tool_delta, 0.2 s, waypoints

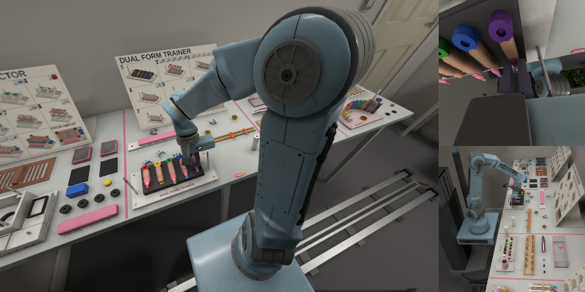R -85 445 316, 9 96 -25, 94 -1 33, 9. Base. Camera 501, 0 75 66, 100 0 0

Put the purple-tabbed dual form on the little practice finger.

R500500498500500500509
